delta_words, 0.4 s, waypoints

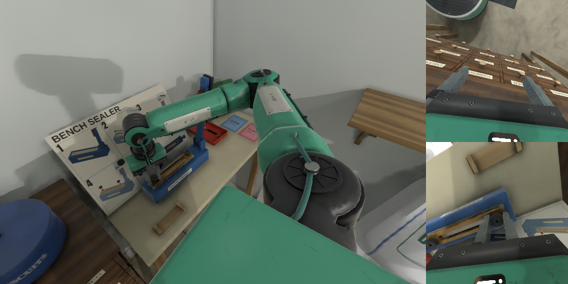R -196 542 403, 1 100 0, -79 0 -61, 24. L -510 480 -245, 0 100 0, -56 0 -83, 110. Base. Head -56 43. Camera 629, 1 68 73, 100 -1 0

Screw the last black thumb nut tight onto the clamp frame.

R right 0 cw 52 close 6 L right 0 tipaway 0 B500500500 E500500
